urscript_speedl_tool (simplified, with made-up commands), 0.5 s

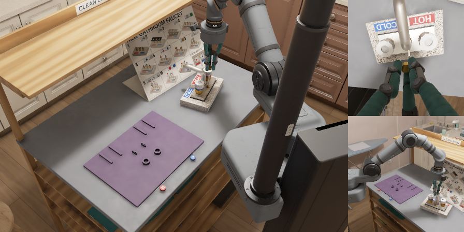R 156 904 1234, 0 100 -1, -16 1 99, 15. Base. Camera 1072, 0 70 72, 100 0 0

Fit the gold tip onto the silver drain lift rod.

speedl(in_tool([-0.006, 0.009, 0.013, 0.00, 0.00, 0.03]), a=5)
rq_move(242)
set_base([0.000, 0.000, 0.000])
